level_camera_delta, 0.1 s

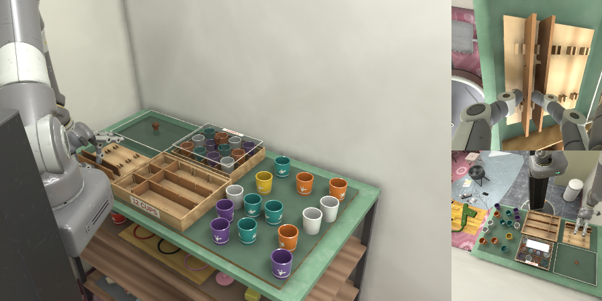R -495 771 1208, 22 94 27, 58 -34 74, 12, tips 0 -18 176, 30 123 158, 0 17 178, -30 123 158. Base. Camera 835, -2 52 85, 100 5 0

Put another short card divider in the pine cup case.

R500501500500500500499t500500500i500502498m500500500r500502498 B500500500
